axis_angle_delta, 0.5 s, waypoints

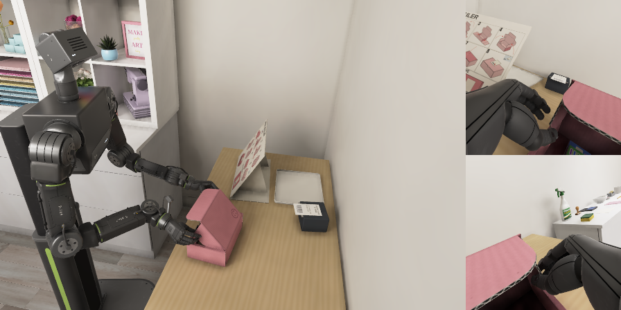R 467 -139 122, 85 16 -50, 27 -95 14, 2, tips 15 32 105, 17 49 107, 3 44 105, -10 41 101, -23 41 92. L 529 81 124, 54 -67 -51, -82 -55 -15, 23, tips 12 -21 104, 18 -57 106, 3 -56 106, -10 -54 102, -23 -57 92. Base. Camera 542 -1030 979, 5 87 -50, 100 -4 3

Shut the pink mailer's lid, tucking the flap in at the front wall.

right position: 0.0 0.1 -0.1; rotation: -0.05 -0.14 0.99 0.4; gripper: 0.0; thumb: -0.5 0.8 -0.3; index: 0.0 -1.0 -0.3; middle: 0.1 0.0 0.0; ring: 0.0 0.1 0.1; little: 0.0 0.0 0.0
left position: -2.6 4.3 3.6; rotation: 1.00 0.10 -0.01 13.5; gripper: 5.4; thumb: 0.0 1.5 0.0; index: 0.0 -1.6 0.0; middle: 0.0 -1.7 0.0; ring: 0.0 -2.0 0.0; little: 0.0 -1.8 -0.1
base: 0.0 0.0 0.0
